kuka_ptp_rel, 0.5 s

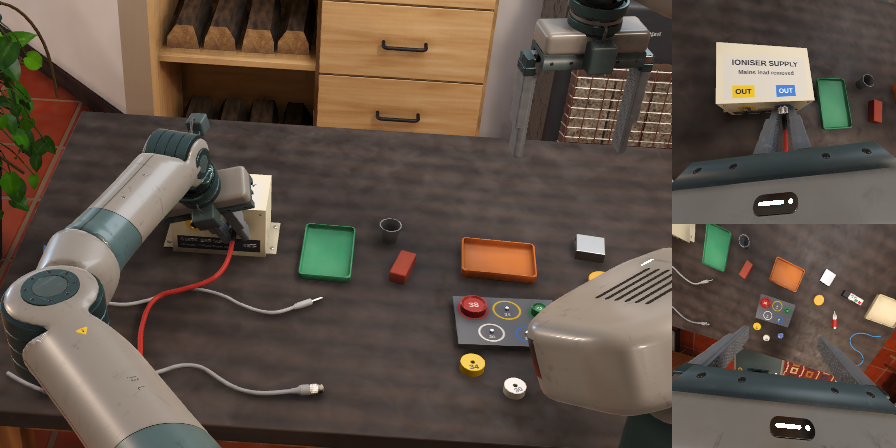R joints 120 24 -105 66 -64 98 -139, 700 -174 313, 0 0 -100, 0 -100 0, 128. L joints 86 32 -87 61 91 -55 21, 884 243 59, 46 -32 -83, -16 -95 27, 17. Torso joints 596. Camera -367 334 1015, 79 -15 -60, -16 -99 5

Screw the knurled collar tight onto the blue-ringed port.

R: PTP_REL {A1 0.08, A2 0.08, A3 0.02, A4 0.18, A5 -0.01, A6 0.01, A7 0.09}
L: PTP_REL {A1 6.97, A2 -9.17, A3 -16.92, A4 6.90, A5 -26.01, A6 -11.57, A7 16.77}
L: GRIP(8.4)
